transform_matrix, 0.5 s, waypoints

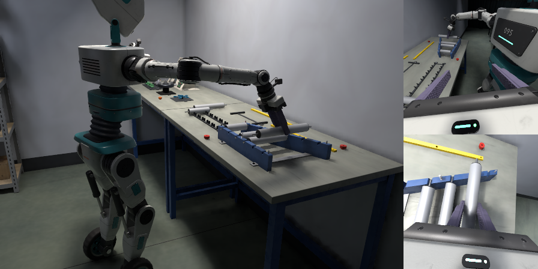R 415 -741 120, 38 -28 -88, -35 -92 14, 37. L 335 121 305, -25 -88 -41, -97 19 18, 128. Base. Camera -734 -1379 523, 68 66 -32, 70 -71 1
right matrix: 0.854 -0.355 0.379 0.415 -0.259 -0.924 -0.282 -0.741 0.451 0.143 -0.881 0.120; gripper: 0.037
left matrix: 0.078 -0.965 -0.250 0.335 -0.435 0.193 -0.879 0.121 0.897 0.177 -0.405 0.305; gripper: 0.128
base: 0.000 0.000 0.000

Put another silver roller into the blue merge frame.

right matrix: 0.858 -0.353 0.373 0.395 -0.243 -0.919 -0.311 -0.805 0.453 0.176 -0.874 0.103; gripper: 0.027
left matrix: 0.077 -0.965 -0.250 0.335 -0.435 0.193 -0.879 0.121 0.897 0.177 -0.405 0.305
